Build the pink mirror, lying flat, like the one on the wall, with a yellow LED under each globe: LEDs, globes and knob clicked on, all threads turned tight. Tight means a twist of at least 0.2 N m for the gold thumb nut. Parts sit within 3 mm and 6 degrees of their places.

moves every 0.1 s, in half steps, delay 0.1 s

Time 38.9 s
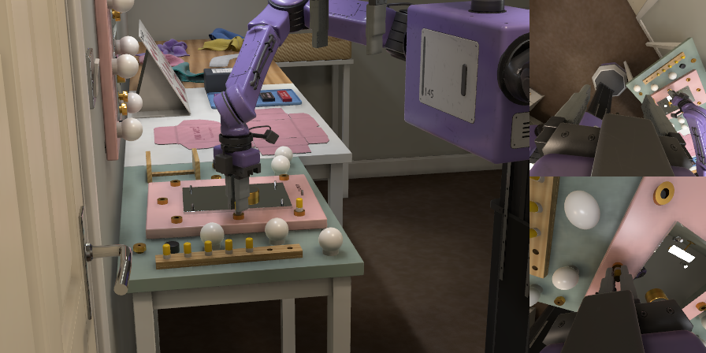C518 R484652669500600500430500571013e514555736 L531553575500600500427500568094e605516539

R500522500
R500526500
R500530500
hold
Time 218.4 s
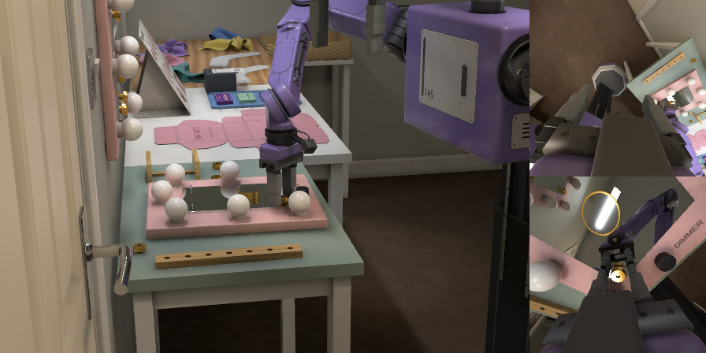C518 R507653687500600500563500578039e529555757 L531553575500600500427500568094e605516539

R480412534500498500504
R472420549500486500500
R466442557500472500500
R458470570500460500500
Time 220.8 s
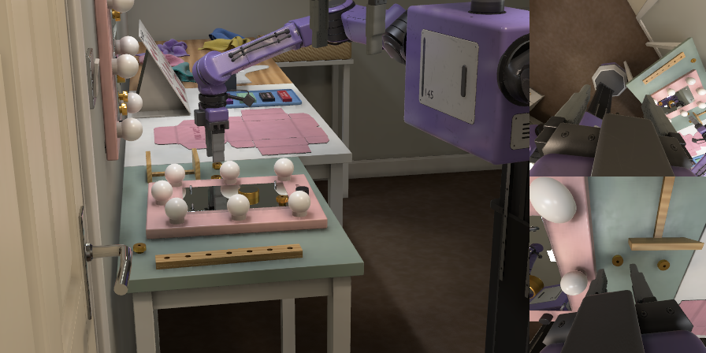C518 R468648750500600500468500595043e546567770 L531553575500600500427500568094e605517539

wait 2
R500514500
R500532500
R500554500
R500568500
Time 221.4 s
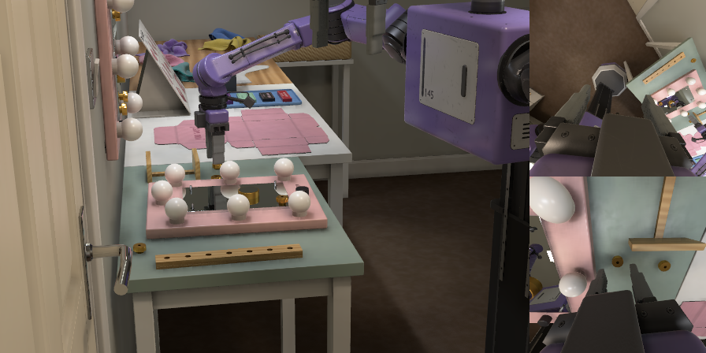C518 R468650750500600500468500595043e545567769 L531553575500600500427500568094e605517539

R500566500
R500556500
R501534498
R500518500
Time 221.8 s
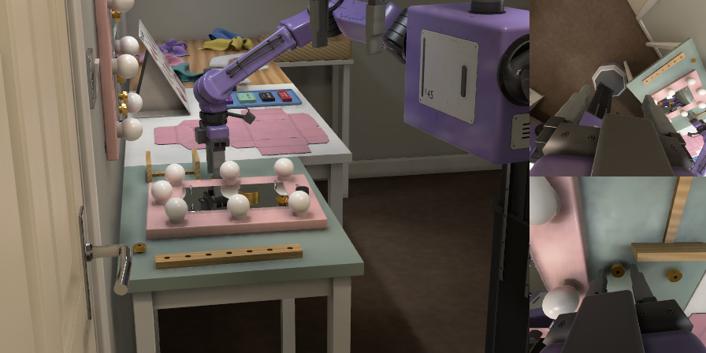C518 R468661750500600500468500595043e538563765 L531553575500600500427500568094e605517539

hold
R500502500498500499460
R500500500498500499460
R500500500500500500460
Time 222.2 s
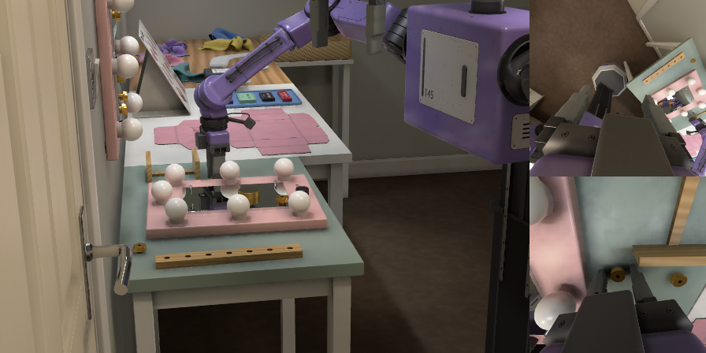C518 R468662750500600500468500595027e538563765 L531553575500600500427500568094e605517539

R500500500500500500490
R500500500500500500490
R500500500500500500490
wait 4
R501480498
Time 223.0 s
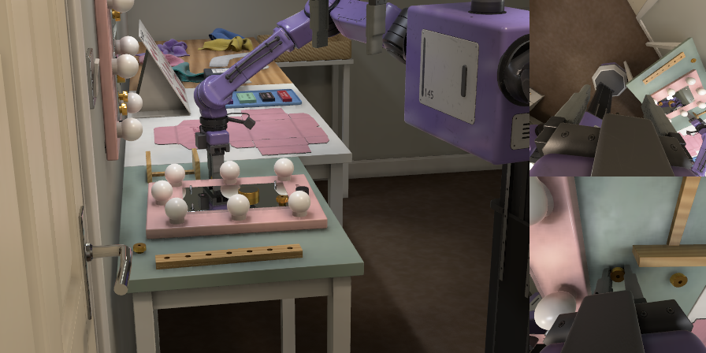C518 R468662750500600500468500595025e538563765 L531553575500600500427500568094e605517539

R501458496
R500424485
R497402472500498500500
R494404455500488500500
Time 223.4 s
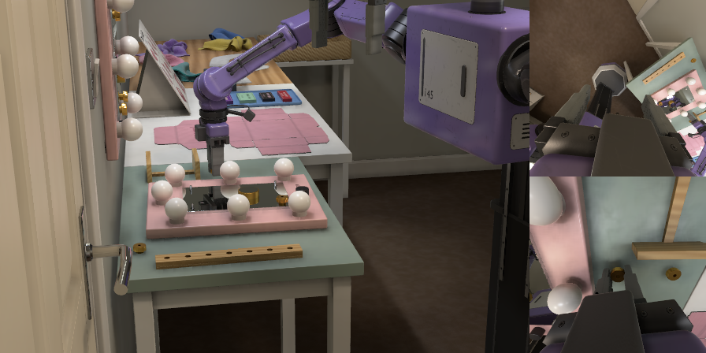C518 R468655749500600500468500595025e541563767 L531553575500600500427500568094e605517539

R491424440500478500500
R491450427501466498500
R489470418501458498500
R487486403500452500500e452454462
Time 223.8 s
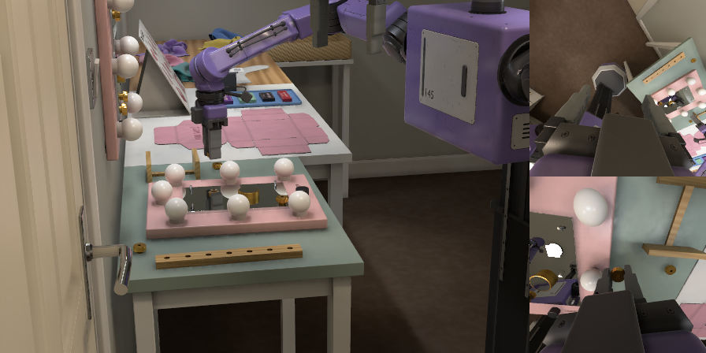C518 R467643739500600500454500589025e540559766 L531553575500600500427500568094e605516539

R484494390500448500500e443458451
R484498382500448500500
R484500376498448499500
R484500374498448499500
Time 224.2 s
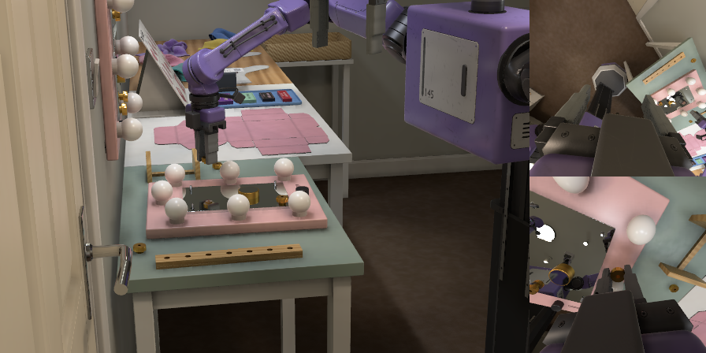C518 R464642721500600501432500573025e531553757 L531553575500600500427500568094e605516539

R482500375498448501500
R484498376498448501500
R483498379498448501500e446494430
R485500393498448499500e455500436
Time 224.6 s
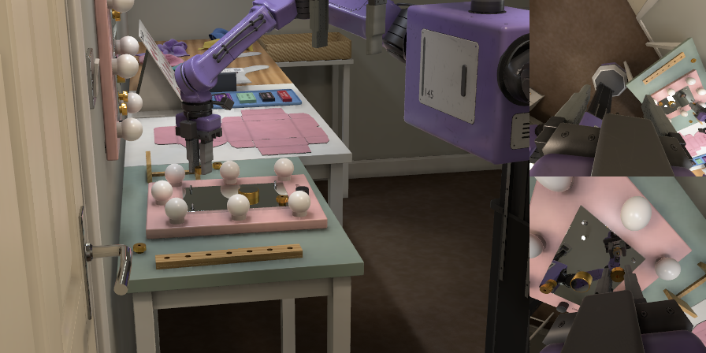C518 R462642702500600500414500551025e522549746 L531553575500600500427500568094e605516539

R488504408500450500500e461508444
R489514416500458500500
R488524420499468502500
R492536436
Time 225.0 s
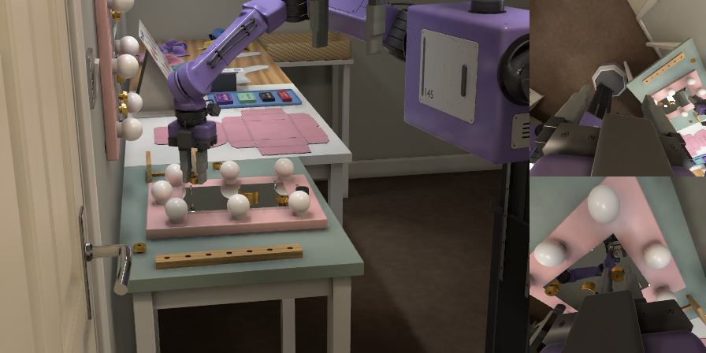C518 R460644688500600500404500528025e515550736 L531553575500600500427500568094e605516539

R495540457
R497532479
hold
hold
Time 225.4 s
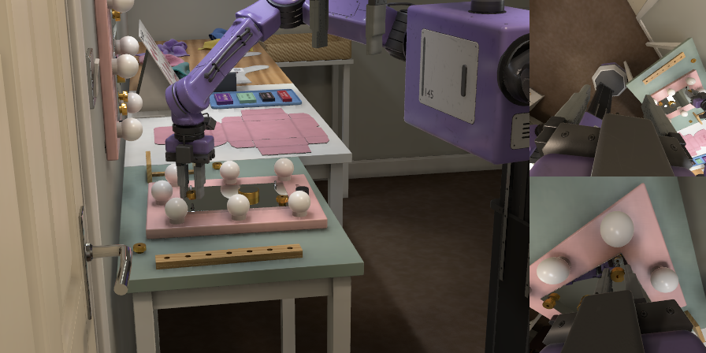C518 R459649682500600500403500525025e513552732 L531553575500600500427500568094e605516539

hold
hold
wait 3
R500504500
R501508498
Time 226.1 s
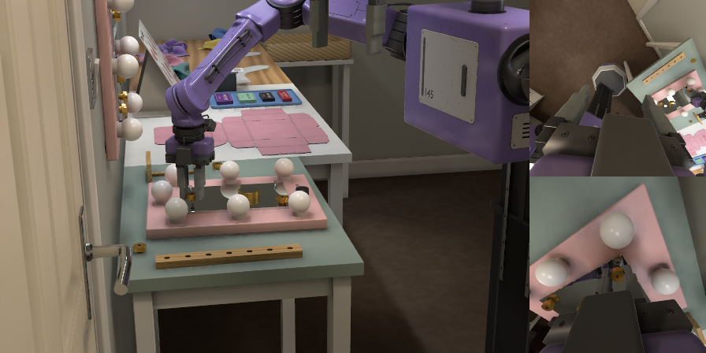C518 R459650682500600500403500525025e513553731 L531553575500600500427500568094e605516539

R501512498
R500514500
R500514500
R500514500
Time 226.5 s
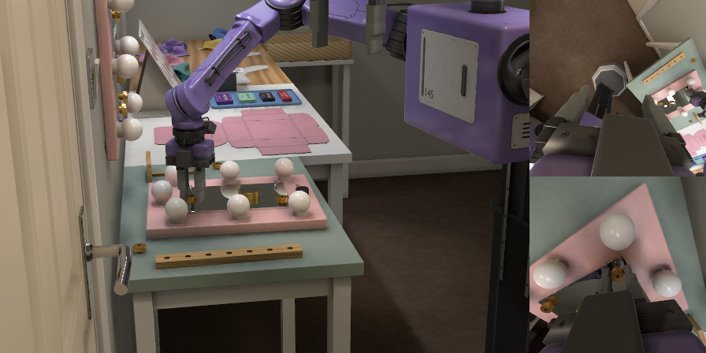C518 R459651682500600500403500525025e512553731 L531553575500600500427500568094e605516539

R500512500
R500510500500506500500
R500506500500542500500
R500504500500584500500e497488487
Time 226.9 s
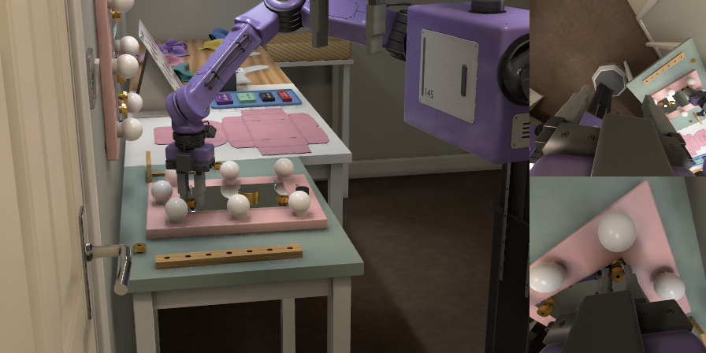C518 R459653682500600500403500525025e512554730 L531553575500600500427500568094e605516539

R500504500500618500500
R501504498500634500500
R501504498500640500500e498472470
R501504498500644500500
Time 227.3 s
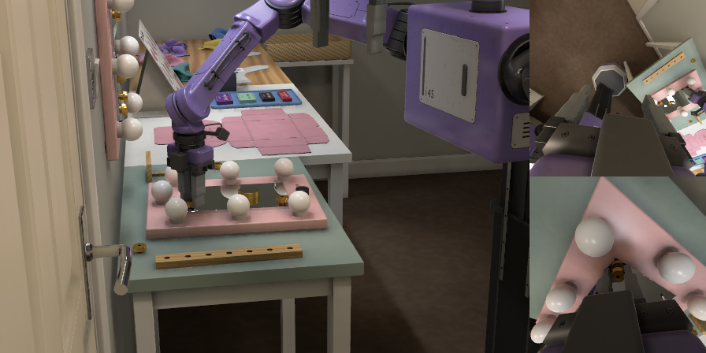C518 R459653682500600500435500576025e511550726 L531553575500600500427500568094e605516539

R501504498500644500500
R500504500500644500500e500470463
R500504500500644500500
R500504500500644500500
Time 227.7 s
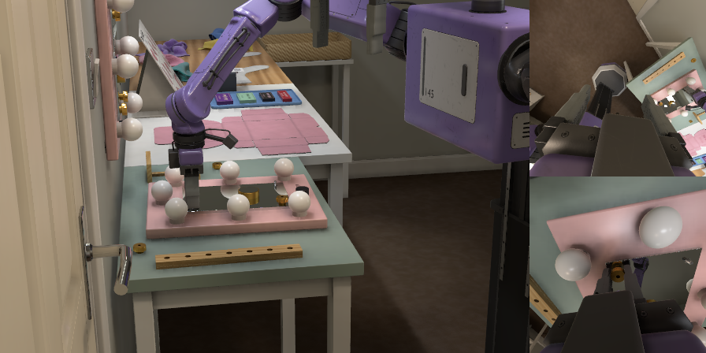C518 R459653682500600500497500600025e511546722 L531553575500600500427500568094e605516539

R500504500500644500500e501474457
R500504500500644500500
R500504500500644500500
R500504500500644500500
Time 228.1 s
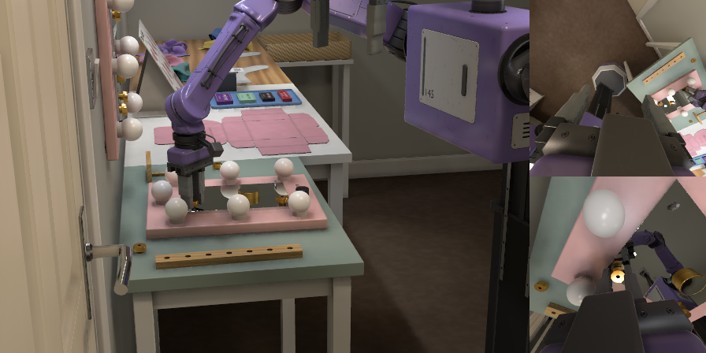C518 R459653682500600500574500567025e511541713 L531553575500600500427500568094e605516539

R500504500500646500500e503482449
R500504500500638500500
R500504500500602500500
R500504500500560500500
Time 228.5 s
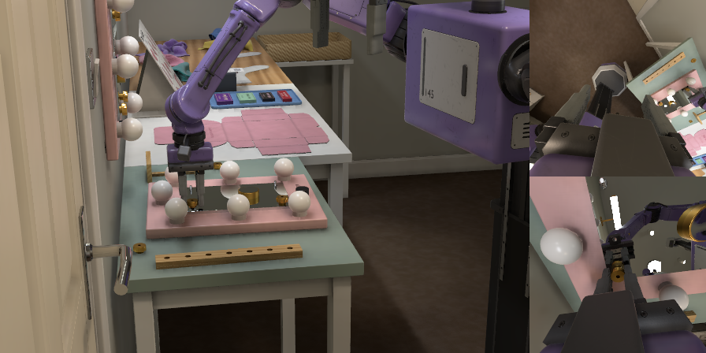C518 R459653682500600500600500497025e512538706 L531553575500600500427500568094e605516539

hold
hold
hold
hold
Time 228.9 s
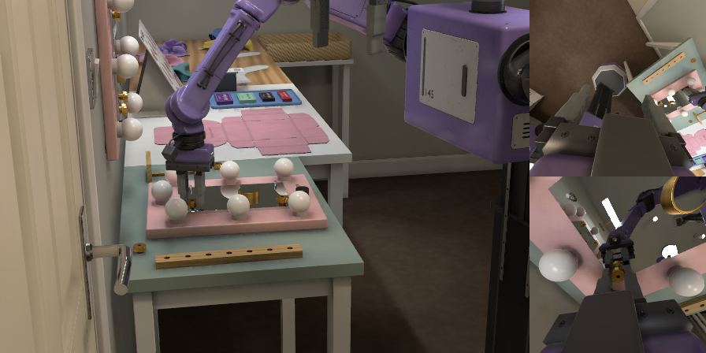C518 R459653682500600500598500480025e512538704 L531553575500600500427500568094e605516539

R500500500
hold
hold
hold
R500502500500452500510
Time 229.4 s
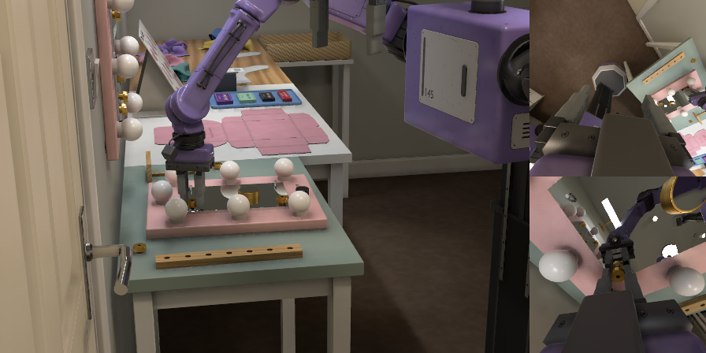C518 R459653682500600500598500479025e512538704 L531553575500600500427500568094e605516539

R500504500500406500500
R500502500500368500500e495518550
R500502500500354500500
R500500500500350500500
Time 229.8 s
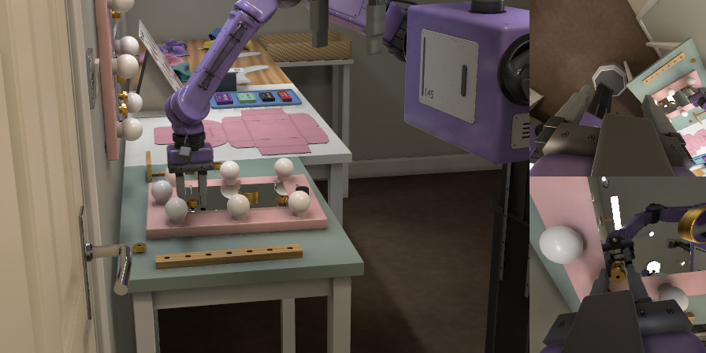C518 R459654682500600500596500526035e512539708 L531553575500600500427500568094e605516539

R500500500500348500500e497528557
R500498500500346500500
R500500500500346500500
R500500500500346500500e501534550
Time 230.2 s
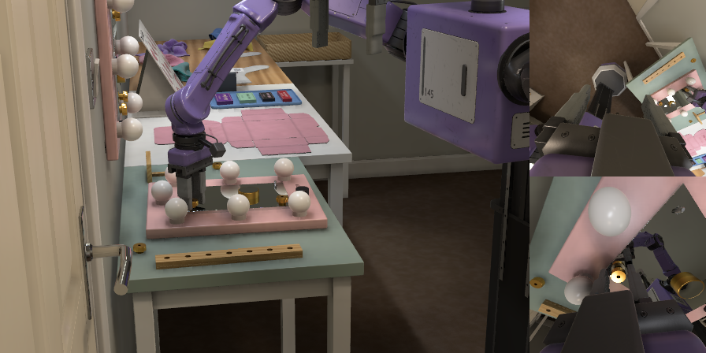C518 R459654682500600500536500593035e511544719 L531553575500600500427500568094e605516539

R500500500500346500500
R500500500500346500500
R499498502500346500500
R500500500500346500500e503534536
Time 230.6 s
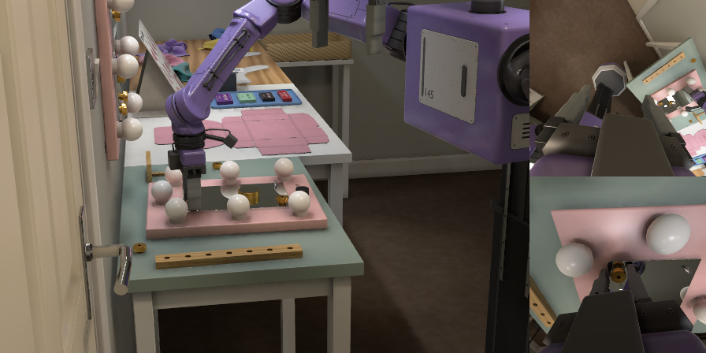C518 R459654682500600500455500589035e511549725 L531553575500600500427500568094e605516539

R500498500500346500500
R500500500500346500500
R500498500500346500500e503534528
R500500500500346500500
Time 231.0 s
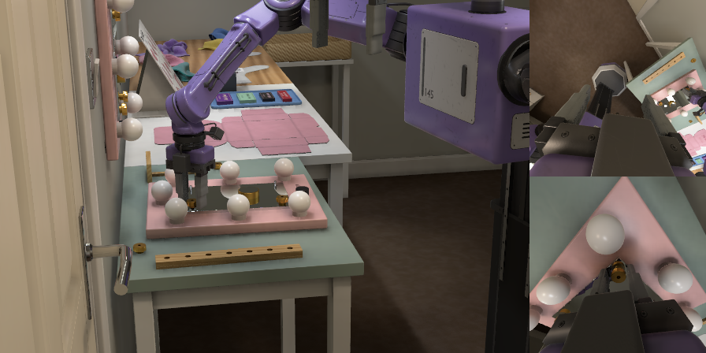C518 R459654682500600500403500526035e512554730 L531553575500600500427500568094e605516539

R500500500500348500500
R499500502500348500500
R500500500500346500500e504528518
R500500500500346500500
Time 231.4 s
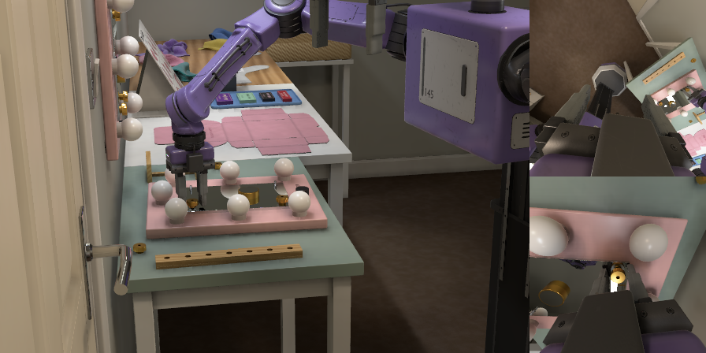C518 R459654682500600500410500456035e512558732 L531553575500600500427500568094e605516539

R500500500500346500500
R500500500500346500500e506524516
R499500502500362500500
R500500500500438500500
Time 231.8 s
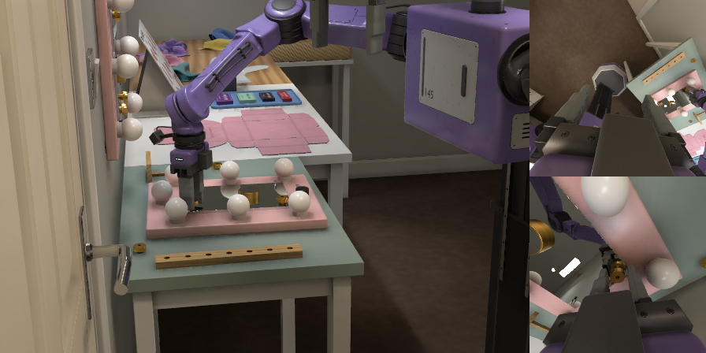C518 R459654682500600500482500402035e513563735 L531553575500600500427500568094e605517539

R500500500500528500465
R500498500500602500500e498486493
R500498500500638500500
R501498498500650500500
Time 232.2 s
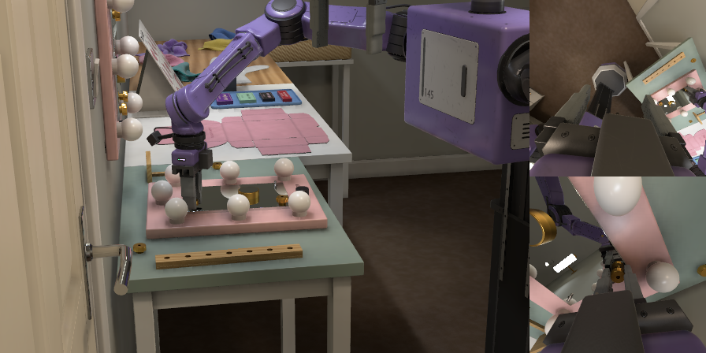C518 R459654682500600500455500411024e512561734 L531553575500600500427500568094e605516539

R501498498500654500500e497476487
R501498498500654500500
R500498500500654500500
R500498500500654500500e496476482
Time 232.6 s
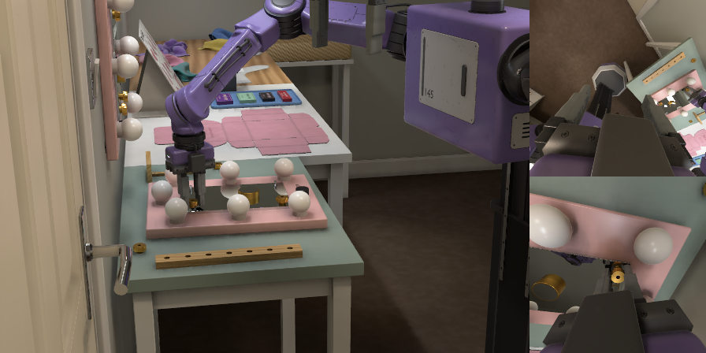C518 R459654682500600500407500464024e512559733 L531553575500600500427500568094e605516539

R500498500500654500500
R500498500500654500500
R500498500500654500500e497470474
R500498500500654500500
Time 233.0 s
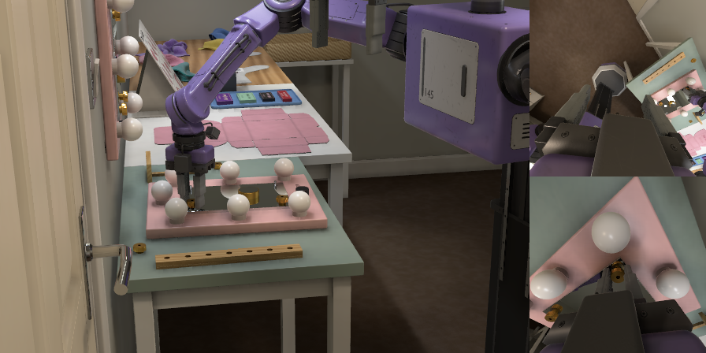C518 R459654682500600500410500545024e512554730 L531553575500600500427500568094e605516539

R501498498500654500500e498470470
R501498498500654500500
R501498498500654500500
R500498500500654500500e498468460
